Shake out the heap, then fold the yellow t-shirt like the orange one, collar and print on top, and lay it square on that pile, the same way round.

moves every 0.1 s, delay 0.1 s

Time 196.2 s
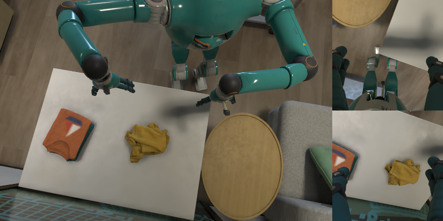C577 R444715319500600500599500514126t500425646i512574647m488574647e409683379 L547738315499600500401499485126t500575645i512426647m488426647e618696335

hold
B500499499
B502495495
B503489490
B505483485
B506478481
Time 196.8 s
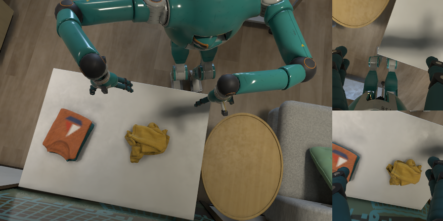C577 R441715320499600500599501513126t500425646i512574647m488574647e407683380 L544738314499600500401499487126t500575645i512426647m488426647e615696332

B507473477
B507470474
B508467471
B509465469
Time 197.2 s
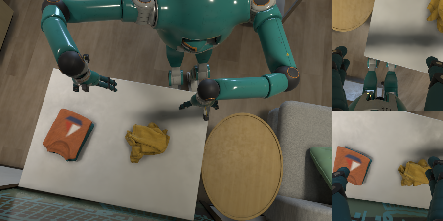C577 R424715322499600500600501507126t500425646i512574647m488574647e394683385 L526738309499600500400499493126t500575645i512426647m488426647e598696324

B510463468
B510462467
B509463467
B509465469
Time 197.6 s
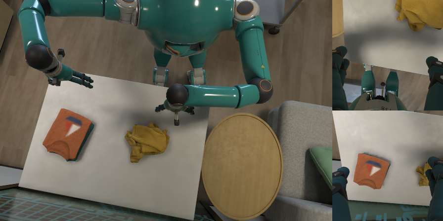C577 R399715328500600500600500497126t500425646i512574647m488574647e376683393 L500738305499600500400499503126t500575645i512426647m488426647e573696312

B508467471
B508469473
B507473476
B506478480
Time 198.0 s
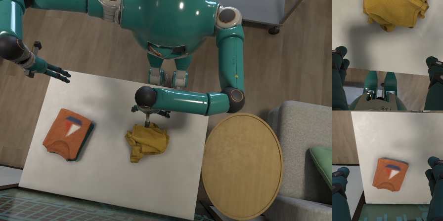C577 R377715335500600500599500488126t500425646i512574647m488574647e360683402 L476738303499600500401499512126t500575645i512426647m488426647e549696304

B504483484
B503488489
B502493494
hold
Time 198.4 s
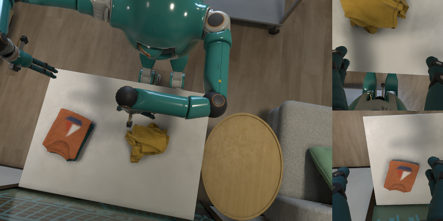C577 R366715340500600500599500483126t500425646i512574647m488574647e351683408 L462738304499600500401499517126t500575645i512426647m488426647e536696301

hold
hold
hold
hold
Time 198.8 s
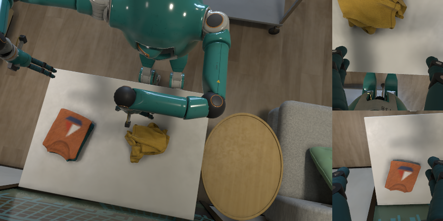C577 R365715340500600501599500483126t500425646i512574647m488574647e351683408 L462738304499600500401499517126t500575645i512426647m488426647e535696301

L499501499500498500500t500497500i500504500m500504500
L499501497500496500500t500488500i500512500m500512500e500493501
L498502495500493500500t500488500i500512500m500512500e501487502
L498502492500490500500t500490500i500511500m500511500
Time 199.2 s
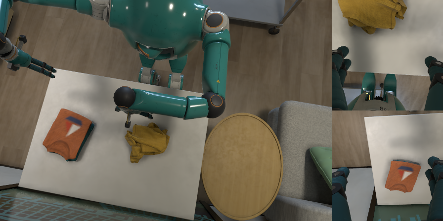C577 R365715340500600501599500483126t500425646i512574647m488574647e351683408 L461739303499600500401499514122t500571646i512431647m488431647e535695301

L497504490500487500500t500493500i500511500m500511500
L496506489500484500500t500494500i500511500m500511500
L496508489500482500500t500494500i500511500m500511500
L496509489500483500500t500494500i500511500m500511500
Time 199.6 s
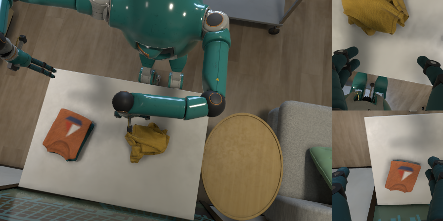C577 R365715340500600501599500483126t500425646i512574647m488574647e351683408 L460740299499600500400499496096t500559646i512446647m488446647e534693301

L496509489499483500500t500493500i500511500m500511500
L496509489499482500500t500492500i500511500m500511500
L496511489500482500500t500491500i500512500m500512500
L496512489500483500500t500491500i500511500m500511500
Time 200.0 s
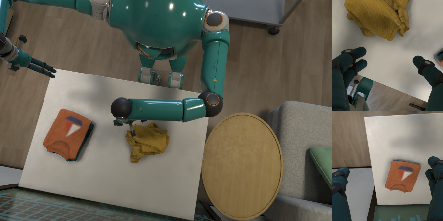C577 R365715340500600501599500483126t500425646i512574647m488574647e351683408 L458744294499600500405499470075t500551646i512459647m488459647e532695301

L496512489500483500500t500491500i500505500m500505500
L497512490499483500500t500491500i500504500m500504500
L497513490499482500500t500489500
L497513490500482500500t500493499i500508499m500508499
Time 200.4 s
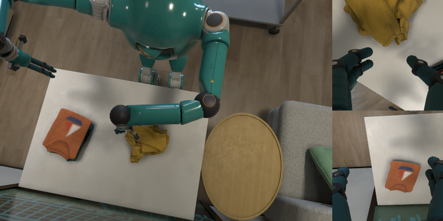C577 R365715340500600501599500483126t500425646i512574647m488574647e351683408 L456749290500600500416500446055t500540646i512468647m488468647e530697301

L497513490500483500500t500497500i500501500m500501500
L498514490500483500500t500498500i500499500m500499500
L498516491499483500500
L498517491499483500500
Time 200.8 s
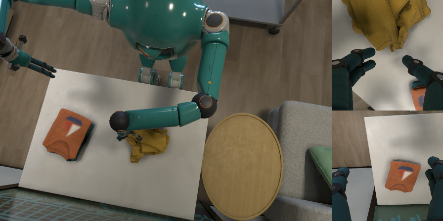C577 R365715340500600501599500483126t500425646i512574647m488574647e351683408 L455755285500600500433500426045t500533646i512471647m488471647e528700301

L498518492500483500500
L498519492500483500500
L498517493500485500500
L499514495500488500500
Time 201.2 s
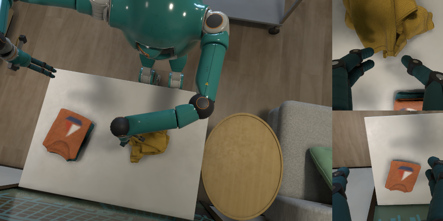C577 R365715340500600501599500483126t500425646i512574647m488574647e351683408 L454763282500600500454500411045t500532646i512470647m488470647e526704301

L499511496499492500500
L499507497499495500500
hold
L500501499500499500500
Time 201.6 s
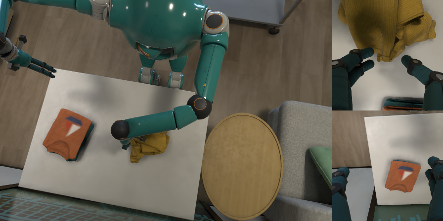C577 R365715340500600501599500483126t500425646i512574647m488574647e351683408 L454768280500600500466500406045t500532646i512470647m488470647e525707301

L500500500
hold
hold
L501503500
L502506501
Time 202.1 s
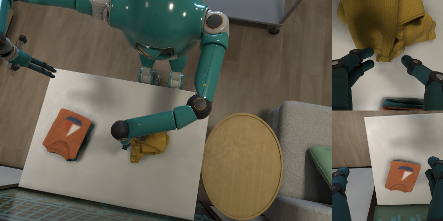C577 R365715340500600501599500483126t500425646i512574647m488574647e351683408 L454768280500600500467500406045t500532646i512470647m488470647e525707302

L502509501
L502511501
L502513502
L502512502
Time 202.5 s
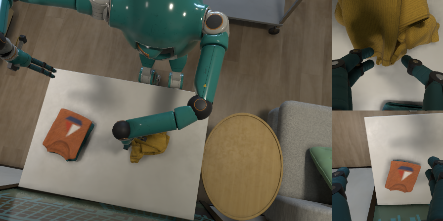C577 R365715340500600501599500483126t500425646i512574647m488574647e351683408 L455772280500600500467500406045t500532646i512470647m488470647e526710301

L502510501
L501508501
hold
hold
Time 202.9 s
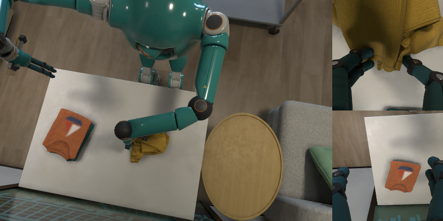C577 R365715340500600501599500483126t500425646i512574647m488574647e351683408 L455776281500600500467500406045t500532646i512470647m488470647e527711301

L500500500
hold
Lt500495500i500505500m500505500
Lt500494500
Lt500494500i500505500m500505500
Lt500494500i500505500m500505500
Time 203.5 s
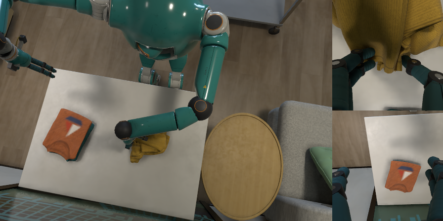C577 R365715340500600501599500483126t500425646i512574647m488574647e351683408 L455776281500600500467500406039t500528646i512473647m488473647e527711301

Lt500494500i500505500m500505500
Lt500494500i500505500m500505500
Lt500494500i500505500m500505500
Lt500494500i500505500m500505500
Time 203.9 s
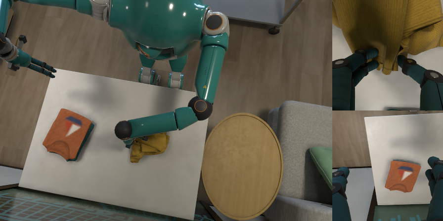C577 R365715340500600501599500483126t500425646i512574647m488574647e351683408 L455776281500600500467500406026t500521646i512478647m488478647e527711301

Lt500494500i500505500m500505500
Lt500494500i500506500m500505500
Lt500494500i500506500m500505500
Lt500494500i500506500m500505500
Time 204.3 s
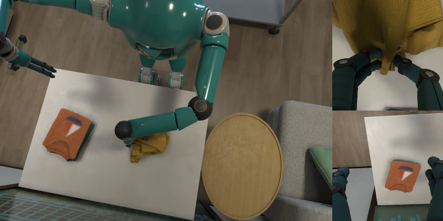C577 R365715340500600501599500483126t500425646i512574647m488574647e351683408 L455776281500600500467500406014t500514646i512484647m488484647e527711301

Lt500494500i500506500m500506500
Lt500494500i500506500m500506500
Lt500493499i500506499m500506499
Lt500492499i500507499m500507499
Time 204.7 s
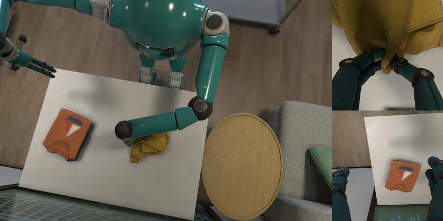C577 R365715340500600501599500483126t500425646i512574647m488574647e351683408 L455776281500600500467500406003t500509647i512489648m488489647e527711301

Lt500497499i500508499m500507499
Li500504498m500508499
Lt500483492i500513494m500512494
Lt500471484i500521489m500520489
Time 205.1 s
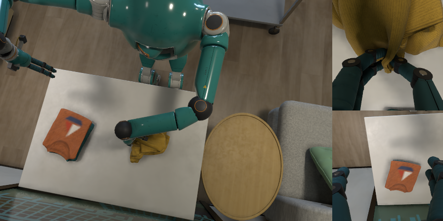C577 R365715340500600501599500483126t500425646i512574647m488574647e351683408 L455776281500600500467500406001t500509648i512491648m488491648e527711301

Lt500463475i500528484m500527484
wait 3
L500499500
L501496500500500501500
L503492499501500502500
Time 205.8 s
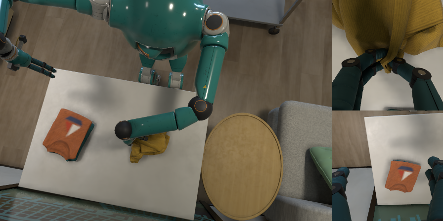C577 R365715340500600501599500483126t500425646i512574647m488574647e351683408 L455776281500600500467500406000t500506647i512492647m488491648e527711301

L505486499501500503500
L507481499502500504500
L509475498502500505500
L510470498502500506500
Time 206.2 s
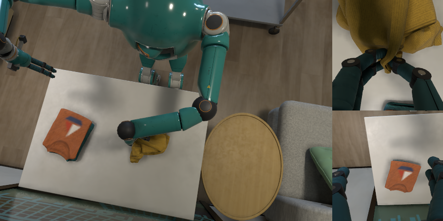C577 R365715340500600501599500483126t500425646i512574647m488574647e351683408 L457770280496600501467500406000t500506647i512492647m488491648e531709300

L511467498502500507500
L511467498503500507500
L511467498503500506500
L510466499503500506500
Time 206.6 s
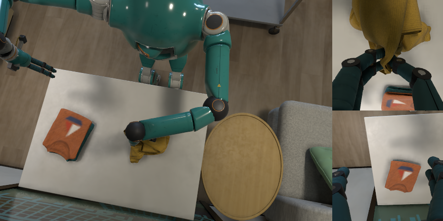C577 R365715340500600501599500483126t500425646i512574647m488574647e351683408 L462757280486599504467499406000t500506647i512492647m488491648e541704300

L509466499503500507500
L508467498503500507500
L507466498503500507500
L505465499503500507500
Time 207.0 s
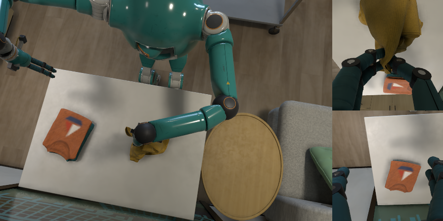C577 R365715340500600501599500483126t500425646i512574647m488574647e351683408 L465742279476597508467500406000t500506647i512492647m488491648e548700300

L504466500503500507500
L504466499503500508500i500527485
L505467499503500509500
L505466499503500509500
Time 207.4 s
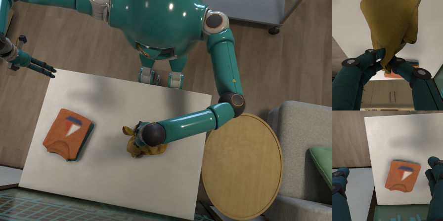C577 R365715340500600501599500483126t500425646i512574647m488574647e351683408 L467727279466593512466500406000t500506647i512492647m488491648e552695301

L504466500503500508500
L503466500503500508500
L503466500503500508500
L503466500503500509500
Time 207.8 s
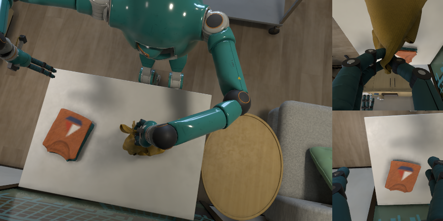C577 R365715340500600501599500483126t500425646i512574647m488574647e351683408 L469713279454588516466500406000t500506647i512492647m488491648e556692302

L504466500503499509500
L504466500503500508500
L503465500504500508500
L502466500504500509500
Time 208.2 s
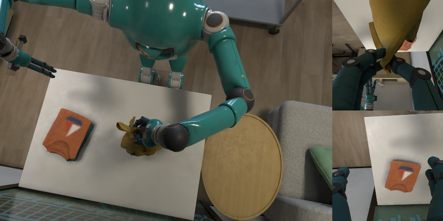C577 R365715340500600501599500483126t500425646i512574647m488574647e351683408 L470698279444580520467500406000t500506647i512492647m488491647e557689303

L502466500503500509500
L503465501503500508500
L502465501503500508500
L502466501503500509500
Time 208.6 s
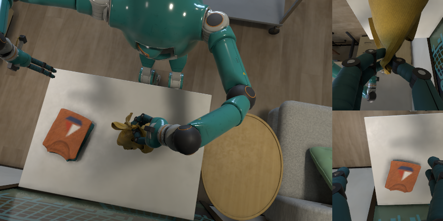C577 R365715340500600501599500483126t500425646i512574647m488574647e351683408 L471683280434571524466500406000t500506647i512492647m488491647e557685304

L501466501503500509500
L502465500503499509500
L501466501503499508500
L501467501503500508500
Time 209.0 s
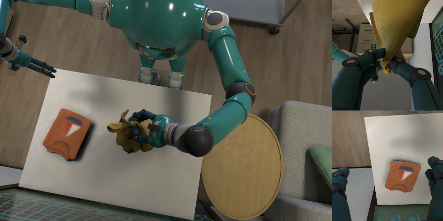C577 R365715340500600501599500483126t500425646i512574647m488574647e351683408 L472667280426561526467500406000t500506647i512492647m488491647e555681305

L501471501502500507500
L501477500502500506500
L500483501502500504500
L500489501501500503500
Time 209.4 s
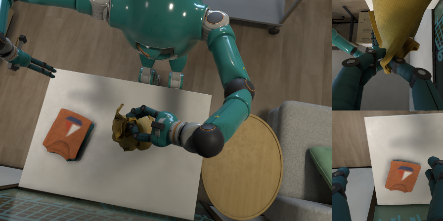C577 R365715340500600501599500483126t500425646i512574647m488574647e351683408 L472655281420552528467500406000t500506647i512492647m488491647e553676306

L500495500
hold
L500500500
hold
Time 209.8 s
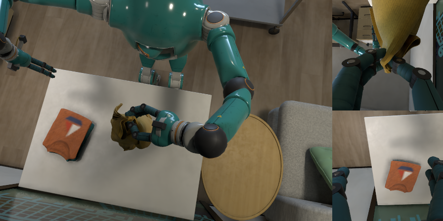C577 R365715340500600501599500483126t500425646i512574647m488574647e351683408 L472652281418550529466500406000t500506647i512492647m488491647e552675306

hold
hold
hold
hold
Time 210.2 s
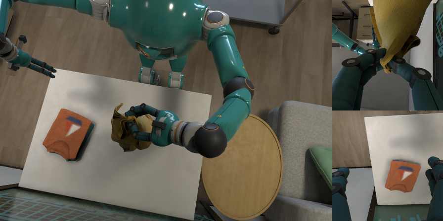C577 R365715340500600501599500483126t500425646i512574647m488574647e351683408 L472652281418550529466500406000t500506647i512492647m488491647e552675306

hold
hold
hold
hold
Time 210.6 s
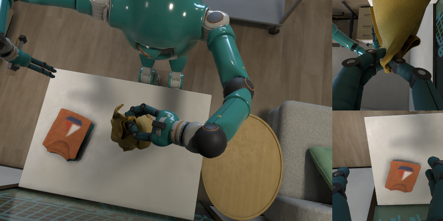C577 R365715340500600501599500483126t500425646i512574647m488574647e351683408 L472652281418550529467500406000t500506647i512492647m488491647e552675306

hold
hold
hold
hold
hold
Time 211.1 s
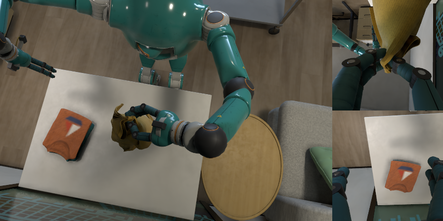C577 R365715340500600501599500483126t500425646i512574647m488574647e351683408 L472652281418550529467500406000t500506647i512492647m488491647e552675306

hold
hold
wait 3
L500499499
L499497494
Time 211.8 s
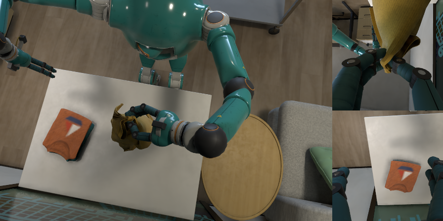C577 R365715340500600501599500483126t500425646i512574647m488574647e351683408 L472652281418550529467500406000t500506647i512492647m488491647e552675306

L498494489
L497493486
L497493486
L498493487
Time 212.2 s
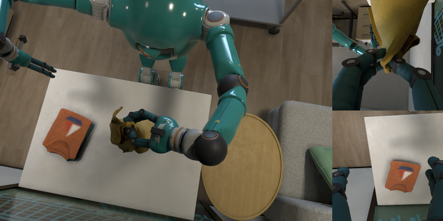C577 R365715340500600501599500483126t500425646i512574647m488574647e351683408 L471650276418550529466500406000t500506647i512492647m488491647e547671307

L498493487
L498495491
L499499502
L502504510
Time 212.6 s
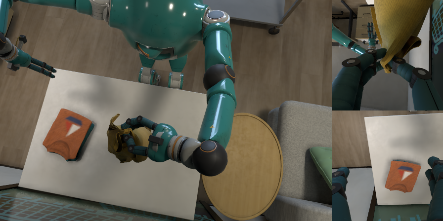C577 R365715341500600501599500483126t500425646i512574647m488574647e351683408 L470647272418550529466500406000t500506647i512492647m488491647e535663312

L505506514
L504505516
L502505516
L502506515
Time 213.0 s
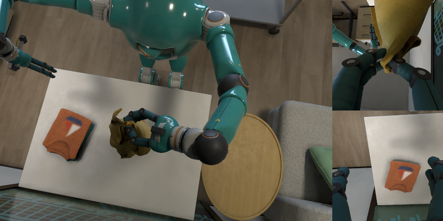C577 R365715340500600501599500483126t500425646i512574647m488574647e351683408 L472649278418550529467500406000t500506647i512492647m488491647e547671308

L503506515
L503506515e518508499
L503506515e519506501
L503505515e515506500
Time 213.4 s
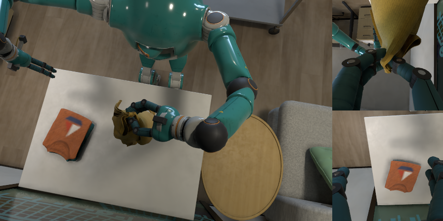C577 R365715340500600501599500483126t500425646i512574647m488574647e351683408 L473652284418550529467500406000t500506647i512492647m488491647e555676306

L503505515
L502505512
L500500502
L498497492
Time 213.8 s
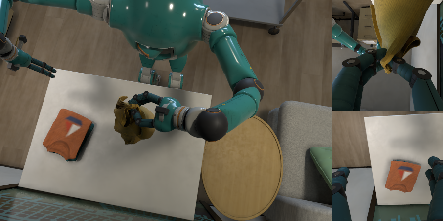C577 R365715340500600501599500483126t500425646i512574647m488574647e351684408 L474654290418550529467500406000t500506647i512492647m488491647e561679307

L497495487
L498495486
L498494487
L498495487
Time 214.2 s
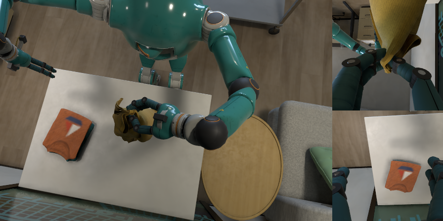C577 R365715340500600501599500483126t500425646i512574647m488574647e351684408 L473652285418550529466500406000t500506647i512492647m488491647e557676307

L497495487
L497495487
L498495487
L498495486
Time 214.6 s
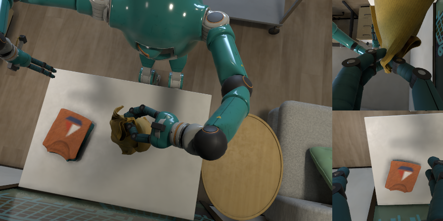C577 R365715340500600501599500483126t500425646i512574647m488574647e351684408 L472650279418550529466500406000t500506647i512492647m488491647e550673307

L498495487
L497495487
L497495486
L498496491
